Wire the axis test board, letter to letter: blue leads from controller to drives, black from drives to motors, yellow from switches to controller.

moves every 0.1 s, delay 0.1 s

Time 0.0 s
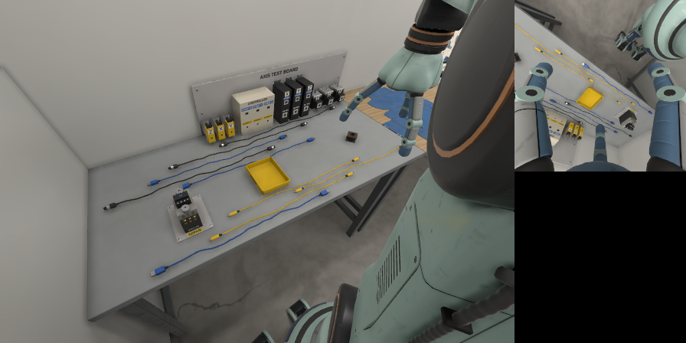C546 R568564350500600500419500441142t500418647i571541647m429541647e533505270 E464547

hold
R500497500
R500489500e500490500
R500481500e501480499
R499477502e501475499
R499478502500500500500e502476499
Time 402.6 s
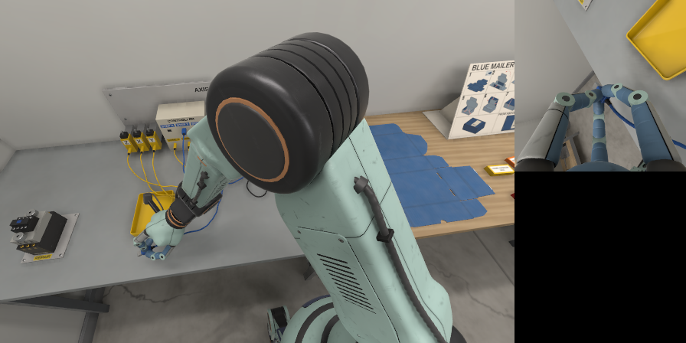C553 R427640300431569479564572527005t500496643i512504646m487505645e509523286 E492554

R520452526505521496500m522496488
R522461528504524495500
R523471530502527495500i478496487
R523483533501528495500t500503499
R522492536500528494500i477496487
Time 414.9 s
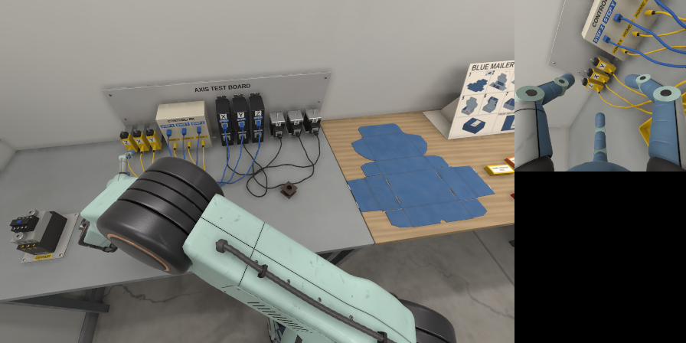C553 R404633353486528595504596472087t500448647i544526646m456525647e473555276 E492554

R495501489
hold
hold
hold
hold
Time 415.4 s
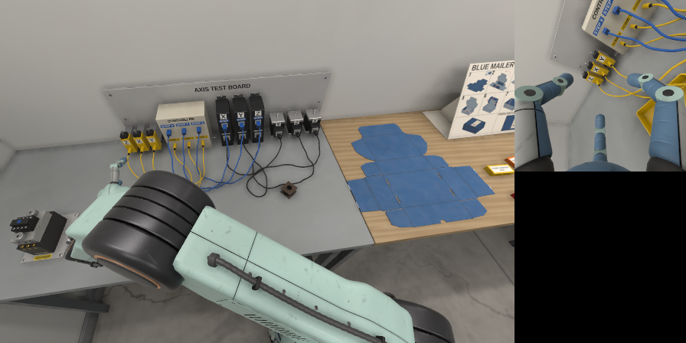C553 R402633349486528595504596472089t500448647i545526646m455526647e472555274 E492554

R512499505500501499500t500506500i495497500m505497500
R526499510499503498500t500512500i489494500m511494500
R539499515496507499500t500512500i490494500
R547498519494512501500t500512500i490494500m510494500
R548498520492518506500t500512500i490494500m510494500
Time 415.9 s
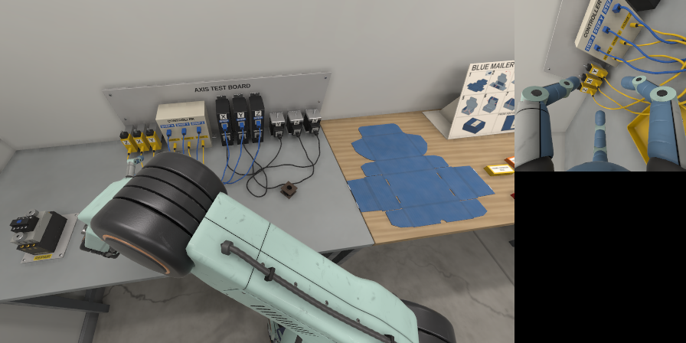C553 R418633355495533594502594467065t500460647i535520647m465520647e478548278 E492554

R544498518490522510500t500512500i490494500m511494500
R537499515490523512500t500513500i490494500m511494500
R531498513490523514500t500508500i490494500m511494500
R527499512491523515500t500506500i496497500m505497500
R525498511491523515500t500503500i496497500m504497500
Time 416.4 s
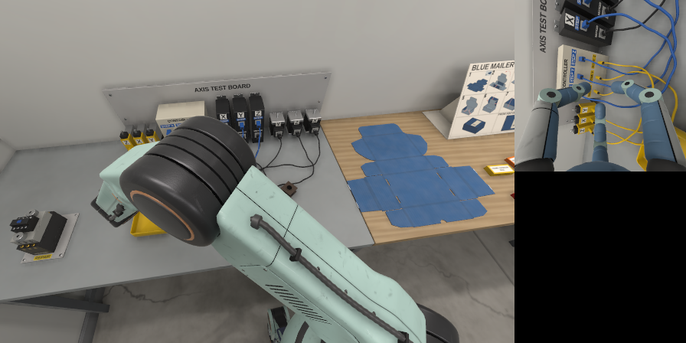C553 R439632363522552583464583458032t500476647i521512647m479512647e485543284 E492554

R522499510491522515500t500504498i496498498m504498498
R520498509492522516500t500511496i487493494m513492494
R519498509492522516500t500501500i498499500m501500500
R519498509492522516500t500497502
R519498509492522516500i505503503
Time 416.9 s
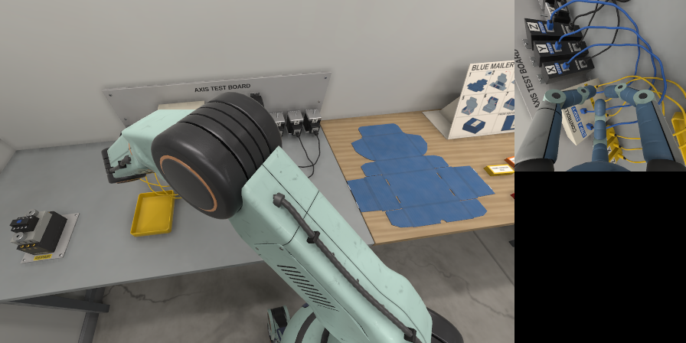C553 R451632367534572560426560470021t500481646i516509645m485509645e491540290 E492554

R519498509493522516500
R519499508493521515500
R519499509492522515500
R519499509492523515500
R519499509493523515500
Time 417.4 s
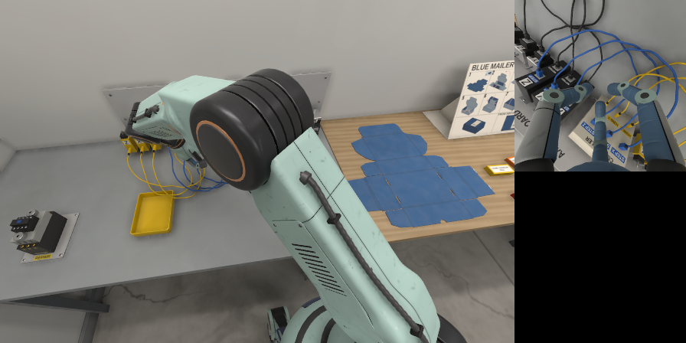C553 R461632371530589535405532501026t500479647i518511646m482511646e500538297 E492554

R519499508493522515500
R520499508492523515500
R520499509492523515500
R520499509492523515500
R520499508493522514500
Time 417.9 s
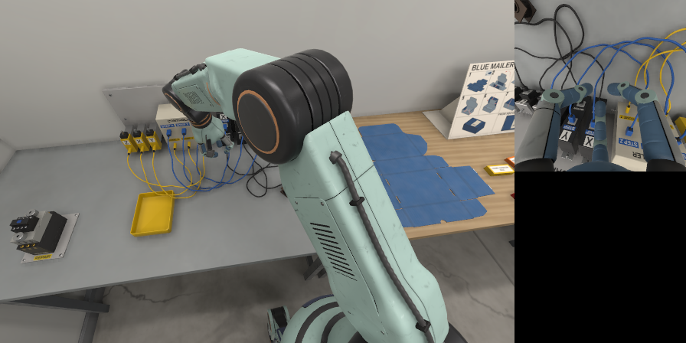C553 R471632375513598512408507539026t500479647i518511646m482511646e511535304 E492554

R520499508493523514500
R520500508492523514500
R520500508492523514500
R520500508492523514500
R520500507492523513500
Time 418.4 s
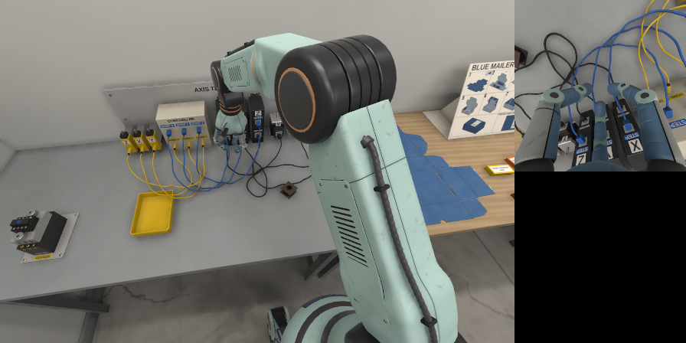C553 R481632379488599497434494575026t500479647i518511646m482511646e522534309 E492554

R520500507491523513500
R519500507491523513500
R519500507492523513500
R520500507492524513500
R520500507491523513500
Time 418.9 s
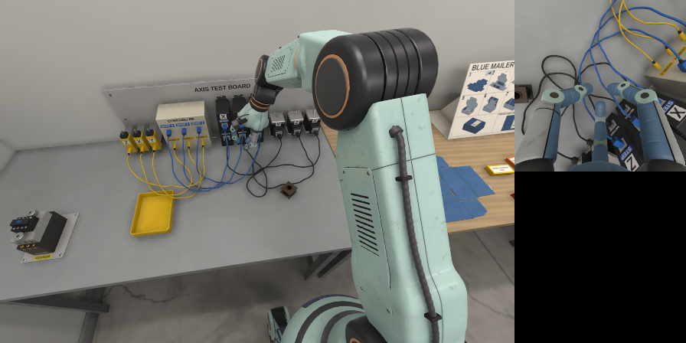C553 R491631383462592493475497597026t500479647i518511646m482511646e534533312 E492554

R519501506491523512500
R520501506491523513500
R520500506491524513500
R519501506491523512500
R519501506491523512500
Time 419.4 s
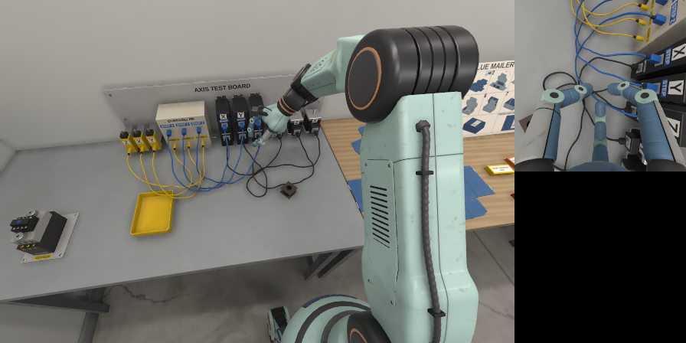C553 R501631386439579501518513598026t500479647i518511646m482511646e544533314 E492554

R519501506491523513500
R519500506491523513500
R519501506491524513500
R519501506491524512500
R518500505491523512500
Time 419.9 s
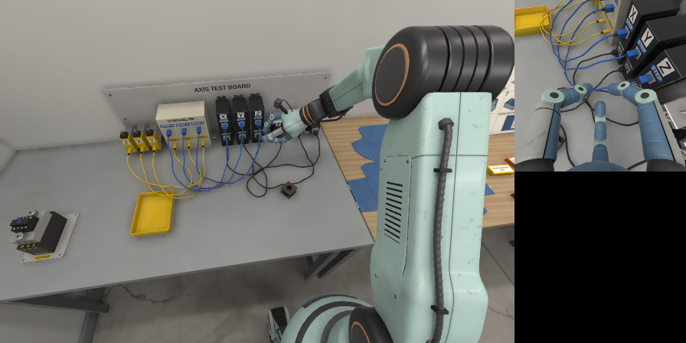C553 R511631390426564519552537577026t500479647i518511646m482511646e553533314 E492554

R519500505491523513500
R519501506491523513500
R519502506491523513500
R519502506492523512500
R519501506492524512500
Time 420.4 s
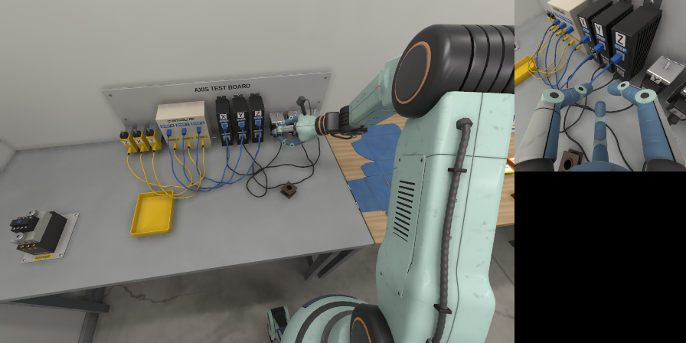C553 R522631394425551542566562542026t500479647i518511646m482511646e558532313 E492554

R520501506492524513500
R519502506492523513500
R520503507492524513500
R521503507493524512500
R522504507493524512500
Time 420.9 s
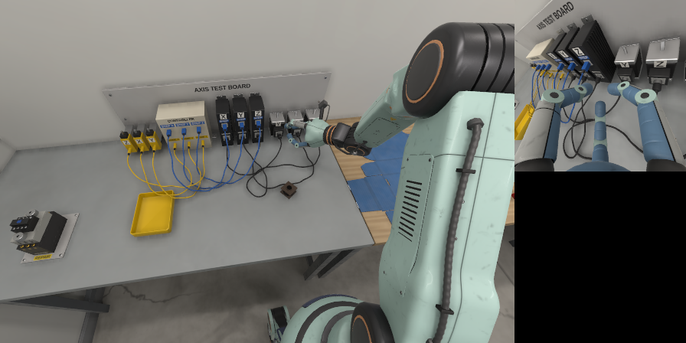C553 R534632399439542567558582502026t500479647i518511646m482511646e561532312 E492554

R522504508493524513500
R525506509494525513500
R527509510495525512500
R530514512495525511500
R533520514495525512500
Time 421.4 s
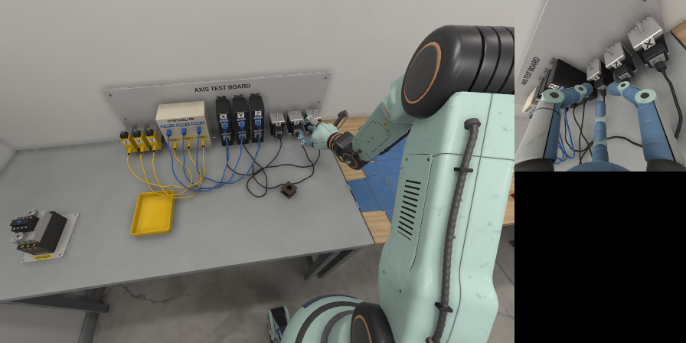C553 R549636405465539585530591471026t500479647i518511646m482511646e561534314 E492554

R534528515496523510500
R533535517496520508500
R525538518497514505500
R516535516499507502500
R507526513
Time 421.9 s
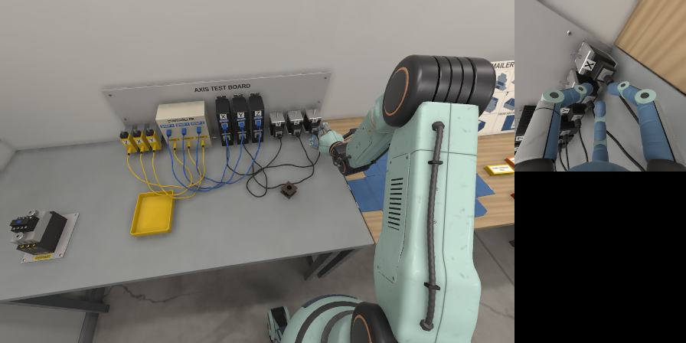C553 R565654413486541590506591460026t500479647i518511646m482511646e564548324 E492554

R501519510500501500500
R499510505
hold
hold
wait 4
R500501501504500501500
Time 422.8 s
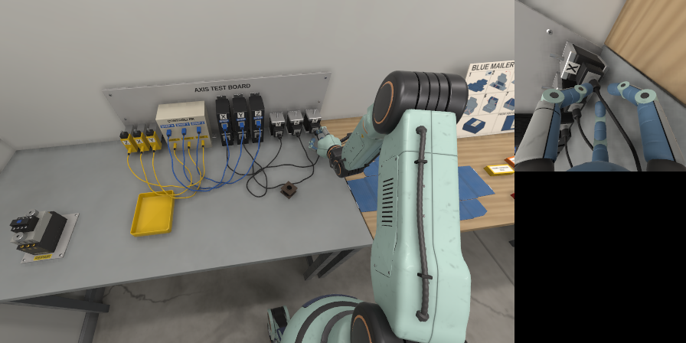C553 R565659416487541590506591460026t500479647i518511646m482511646e564553327 E492554

R499501502509500501500
R499502503511501502500
R499501503510501502500
R500501501506500501500
hold
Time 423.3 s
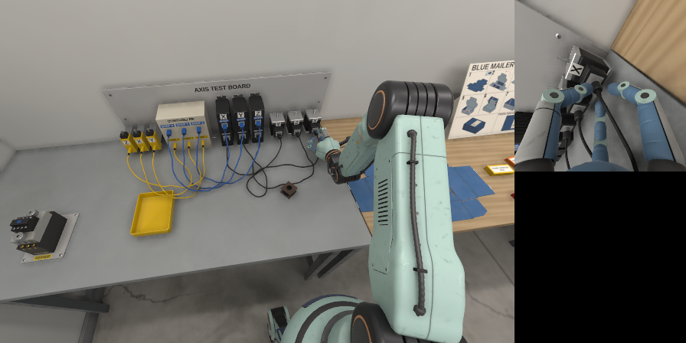C553 R565659417487527595503596474026t500479647i518511646m482511646e564561331 E492554

hold
Rt500506499i496498500m504497500
hold
Rt500506500i496498500
Rt500504500i496498500m504498500
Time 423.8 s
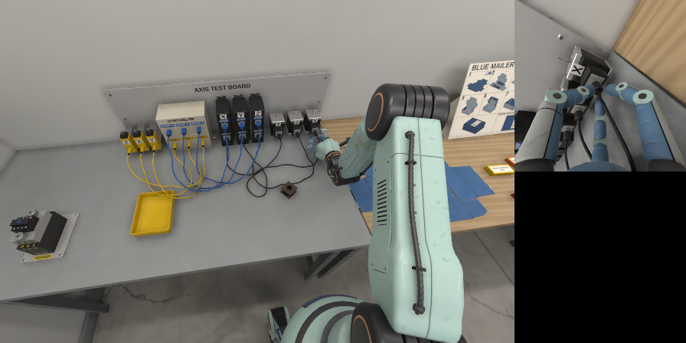C553 R565659417487526596503597474017t500484646i515509646m485508647e565561331 E492554

Rt500504500i496498500m504498500
Rt500505500i496497500m504498500
Rt500505500i496497500m504497500
Rt500505500i496497500m504497500
Rt500503500i496498500m505497500
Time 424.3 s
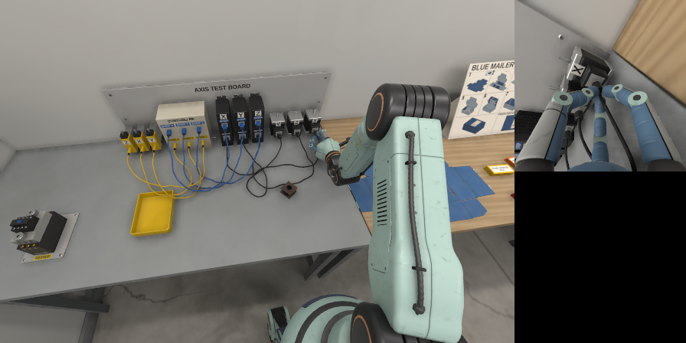C553 R565659417487526596503597475006t500490647i510505647m490505647e565561331 E492554

Rt500500499i495498500m505497500
Rt500500499i495497500m501500499
Rt500511495i489494493m512493492
Rt500520490i479489484m522488484
Rt500524486i474485477m529485477
Rt500520489i478487483m524487483
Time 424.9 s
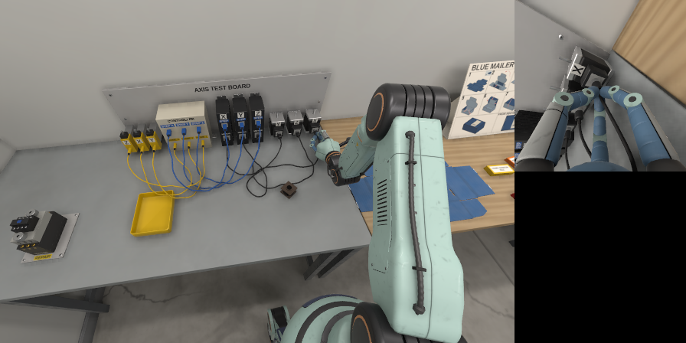C553 R565659417487525596503597475002t500491647i507505647m492505647e565561331 E492554

Rt500519489i477487482m524486482
Rt500520488i476486481m525485481
Ri476487481m526485480
R499501501t500521487i475486480m527484479
R499500501498499500500i474486479m528484478
R500500501497499499500t500522486i474486478m529483477
R500500501497499499500t500523485i473485477m530483475
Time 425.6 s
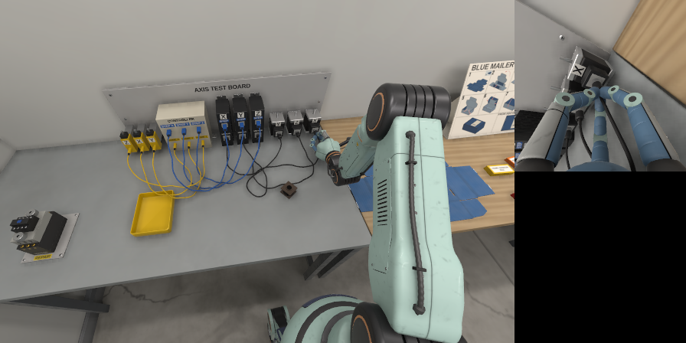C553 R565659417486526595504597474001t500492646i507503646m492505647e565560330 E492554

R500501502
R499501503
R499501505
R499501508
R498501509
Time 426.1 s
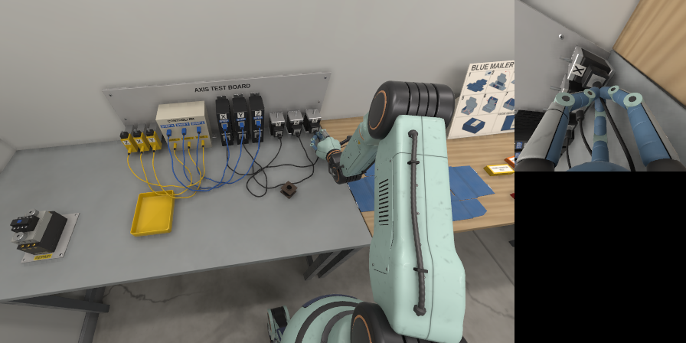C553 R565658418486528595504596473000t500492646i507503646m492505647e565559331 E492554

R498501511
R497502513
R497502515
R497502516
R497502516
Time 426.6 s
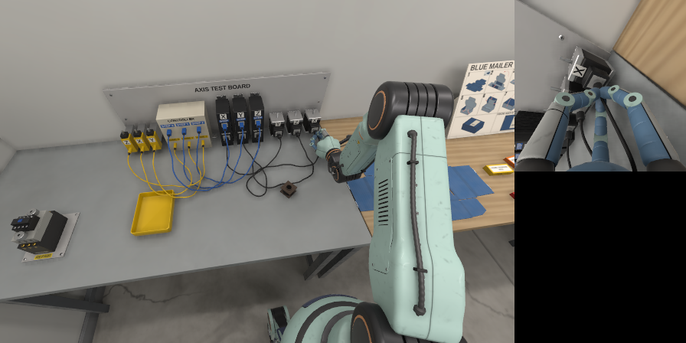C553 R565658419486528595504596472000t500494645i507503646m492507647e564559331 E492554

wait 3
R497503516
R497503514t500518489i475487480m527482479
R498503510t500505496i488494491m513490490
R498503507t500488501i506505499m495501498
R499503503t500481502i514510501m487505500
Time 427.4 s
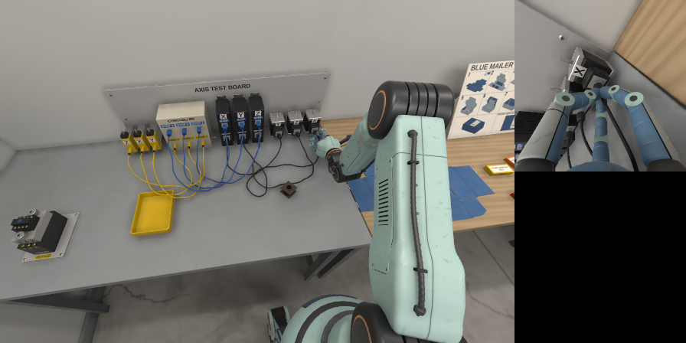C553 R565658418486528595504596472002t500493643i508503645m491507646e564559330 E492554

R499502499t500479503i516511502m485506501
R500500495t500488502
R501498494t500497501i505503501m496502501
R501498495t500501500i500501500
R502496493i499499500m501500500
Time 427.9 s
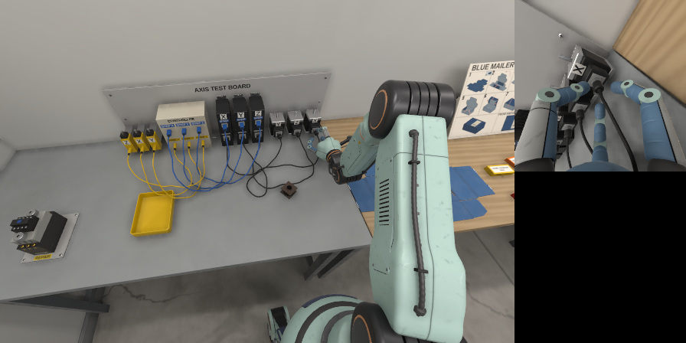C553 R565658416486528595504596472036t500474647i523513647m478512647e565558330 E492554

R502490487
R503482478
R505475468
R507471460
R508469454
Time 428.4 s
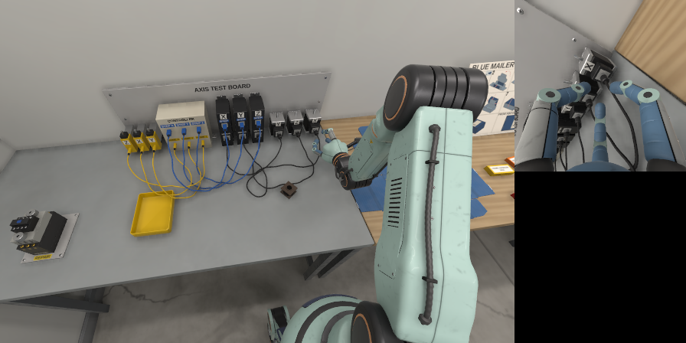C553 R567648402486529595504596472034t500475646i522512647m478512647e567546322 E492554

R508470454t500489500i509506500m491505500
R506473458t500477500i519512500m480511500
R505478465t500475500i522513500m478513500
R504484473
R503489483
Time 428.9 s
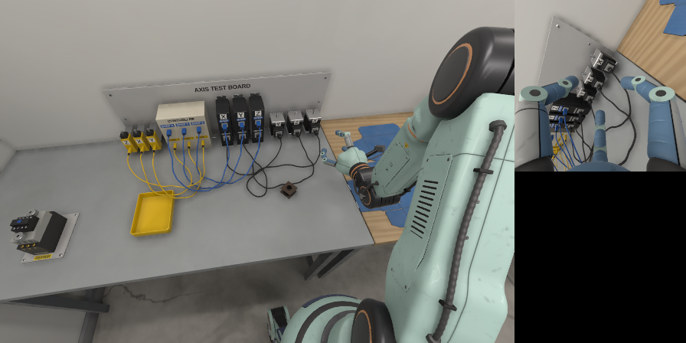C553 R570635381486529595505596472082t500450647i542524647m458524647e570531310 E492554

R501495493
Rt500499500
R500501500
hold
hold
